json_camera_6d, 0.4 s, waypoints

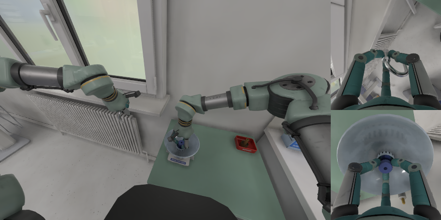R 85 172 580, 0 78 62, -26 -60 75, 28, tips 0 -23 147, 19 12 147, -19 11 147. L -194 -4 534, 2 33 94, 68 68 -25, 14, tips 0 15 146, 13 -7 146, -13 -7 146. Base. Camera 608, 0 -78 -62
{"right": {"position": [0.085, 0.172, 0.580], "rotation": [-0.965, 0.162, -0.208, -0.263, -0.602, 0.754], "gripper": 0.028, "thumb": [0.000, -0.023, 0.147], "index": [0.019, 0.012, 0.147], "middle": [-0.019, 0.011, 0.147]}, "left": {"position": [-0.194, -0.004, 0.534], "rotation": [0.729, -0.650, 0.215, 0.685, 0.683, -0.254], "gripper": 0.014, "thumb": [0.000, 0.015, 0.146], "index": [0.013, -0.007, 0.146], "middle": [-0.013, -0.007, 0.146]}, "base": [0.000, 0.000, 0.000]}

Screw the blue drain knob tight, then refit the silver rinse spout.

{"right": {"position": [0.085, 0.173, 0.580], "rotation": [-0.991, 0.083, -0.106, -0.134, -0.615, 0.777], "gripper": 0.010, "thumb": [0.000, -0.011, 0.142], "index": [0.005, 0.002, 0.140], "middle": [-0.005, 0.003, 0.140]}, "left": {"position": [-0.194, -0.004, 0.533], "rotation": [0.729, -0.650, 0.216, 0.685, 0.683, -0.254], "gripper": 0.000, "thumb": [-0.002, -0.007, 0.134], "index": [-0.002, 0.005, 0.136], "middle": [0.009, 0.010, 0.130]}, "base": [0.000, 0.000, 0.000]}
